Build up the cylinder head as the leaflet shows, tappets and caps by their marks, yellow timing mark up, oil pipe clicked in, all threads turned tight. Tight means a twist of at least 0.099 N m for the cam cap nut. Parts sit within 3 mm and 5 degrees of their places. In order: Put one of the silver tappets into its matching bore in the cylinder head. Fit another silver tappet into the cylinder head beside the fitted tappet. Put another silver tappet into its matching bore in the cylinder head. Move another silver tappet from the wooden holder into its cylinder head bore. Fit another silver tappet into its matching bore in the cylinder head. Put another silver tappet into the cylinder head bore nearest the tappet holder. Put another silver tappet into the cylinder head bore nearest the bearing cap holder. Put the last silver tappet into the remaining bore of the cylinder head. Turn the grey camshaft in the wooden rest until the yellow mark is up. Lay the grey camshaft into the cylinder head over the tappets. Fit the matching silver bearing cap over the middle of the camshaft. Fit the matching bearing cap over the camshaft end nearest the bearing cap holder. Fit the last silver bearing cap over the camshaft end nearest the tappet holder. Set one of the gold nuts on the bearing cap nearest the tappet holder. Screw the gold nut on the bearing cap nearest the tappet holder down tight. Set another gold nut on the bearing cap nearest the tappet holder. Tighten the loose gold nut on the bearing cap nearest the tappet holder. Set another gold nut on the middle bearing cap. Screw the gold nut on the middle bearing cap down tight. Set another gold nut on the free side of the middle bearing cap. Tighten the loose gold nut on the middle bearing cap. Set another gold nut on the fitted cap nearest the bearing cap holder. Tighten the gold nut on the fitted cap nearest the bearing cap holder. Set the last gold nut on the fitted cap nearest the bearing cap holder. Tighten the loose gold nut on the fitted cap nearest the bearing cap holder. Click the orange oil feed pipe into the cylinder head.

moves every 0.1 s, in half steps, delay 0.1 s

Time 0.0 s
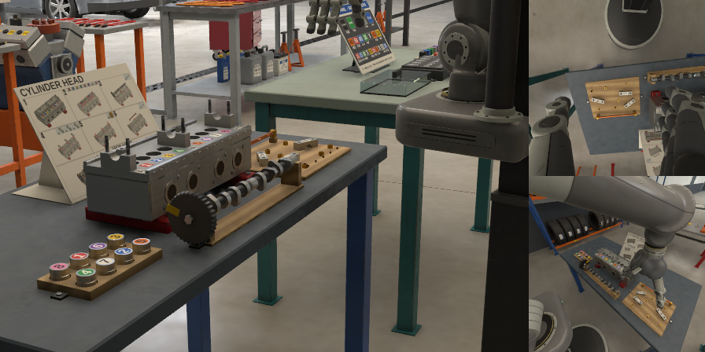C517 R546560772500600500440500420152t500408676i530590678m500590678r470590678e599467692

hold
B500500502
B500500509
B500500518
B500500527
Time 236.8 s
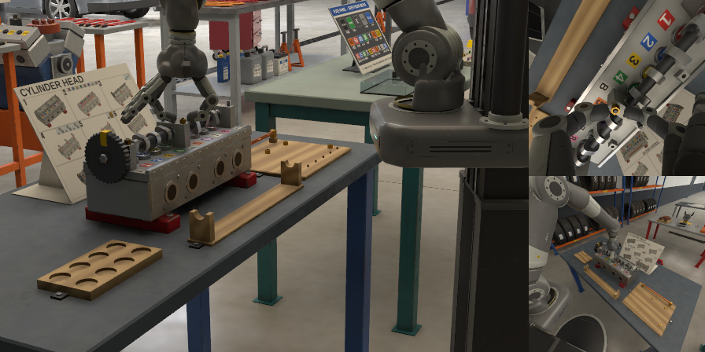C517 R450608710495600499402495480022t500476658i530625657m500521660r470625657e530483682

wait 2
Rt500503500m500497500
Rt500505500m500495500
hold
Rt500504500m500495500
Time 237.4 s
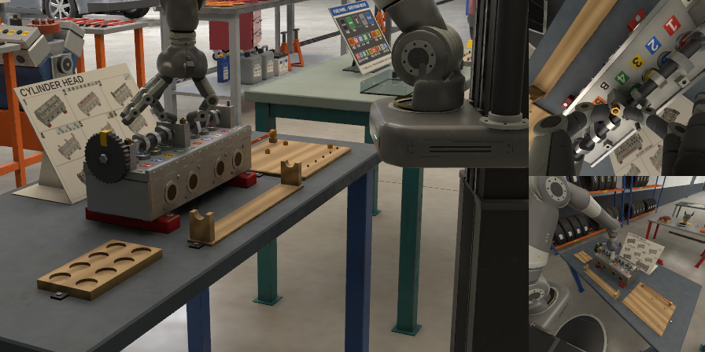C517 R450608710495600499402495479018t500478658i530625657m500519660r470625657e530483682

Rt500499500m500495500
Rm500495500
Rm500495500
Rt500505497i500498502m500494496r500498502
Rt500511494i500494505m500487491r500494505
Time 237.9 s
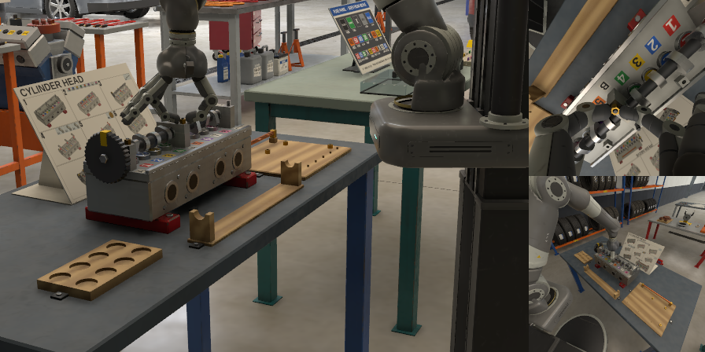C517 R450608710495600499402495479011t500479658i530625657m500513660r470625657e530483682

Rt500516491i500493506m500480486r500493506
R502500500500504500500t500514492i500492506r500492506
R500500500500532500500t500514493i500492506m500480488r500492506
R500500500500564500500i500492506r500492506
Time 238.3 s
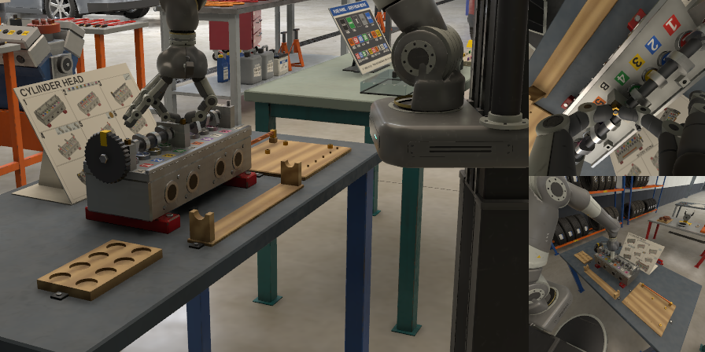C517 R450608710495600499402495480007t500482657i530618663m500512659r470618662e530483682

R500500500500580500500i500492505m500479488r500492505
R500500500500584502500i500492505r500492505
R500500500500582500500i500492505m500479487r500492505
R500500500500582500500i500492505r500492505
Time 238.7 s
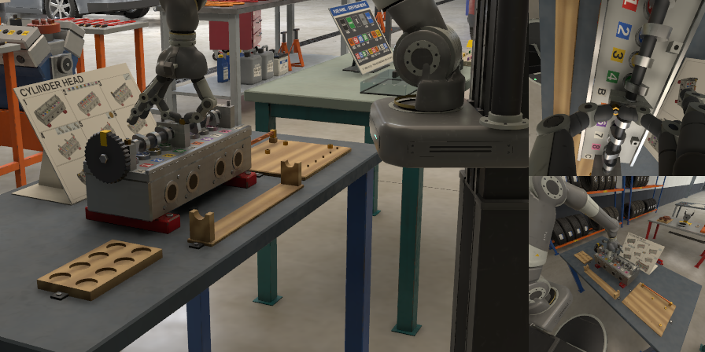C517 R451608711495600502410495543006t500482657i530607670m500512659r470607670e528483676

R500502500500582500500i500492504r500492505
R500502500500580500500i500495502r500492504
R500502502500558500500i500497501e491502489
R500502500502532500500i500496502
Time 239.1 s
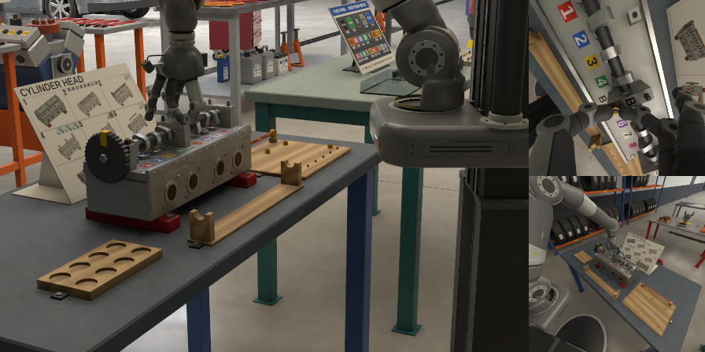C517 R451608711497600504446495584007t500482657i530599675m500512659r470599675e526483671

R500502502500514500500r500497501
R500502502500504500500
hold
hold
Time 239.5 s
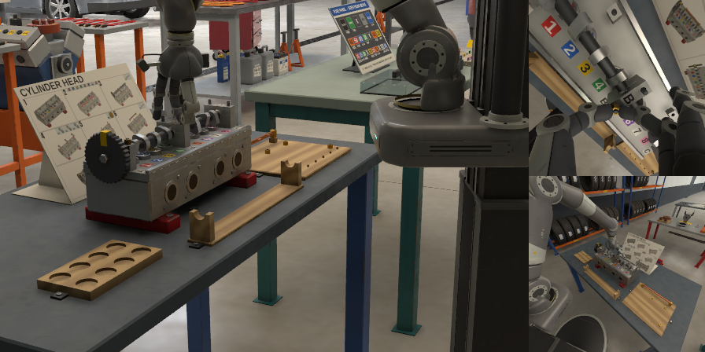C517 R451608711498600505459495591007t500482658i530595676m500513660r470595676e525483671

Rt500508496m500487493
Rt500501500m500498500
R500500502t500499500m500501500
R502496502t500497500m500503500
R504478504t500496500m500504500
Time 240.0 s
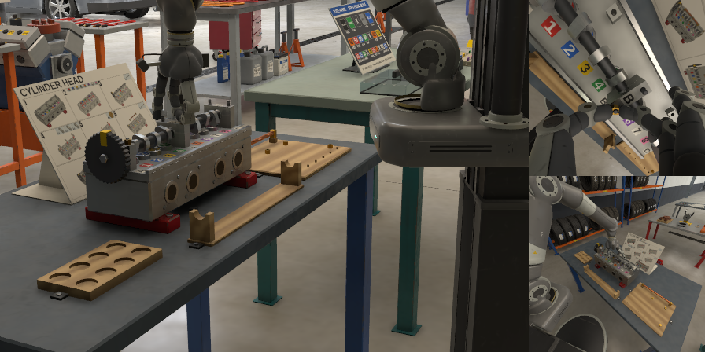C517 R451608711498600505459495591010t500481658i530595676m500514660r470594676e525483671

R511460513500504500500t500493500i500507496m500508500r500507497
R536462542500518500500t500496500i500517491m500507500r500516491
R560476571500530500500t500498500i500520488r500517491
R575486587500534500500i500516490r500516490
